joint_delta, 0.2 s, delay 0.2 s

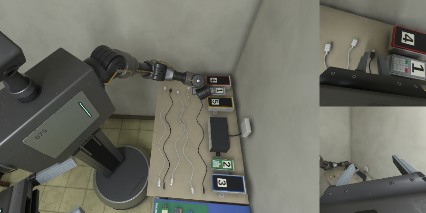R joints 100 51 -48 142 -42 -7 -71, 389 -67 746, 36 93 -7, 86 -30 41, 110. L joints -5 41 17 70 -49 -88 152, 251 719 50, -37 52 -77, 82 57 0, 27. Torso joints 914. Base. Camera 569 10 1104, -37 36 -86, 78 62 -7

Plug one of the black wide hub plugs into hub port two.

L500504489493508510501500 B500500500
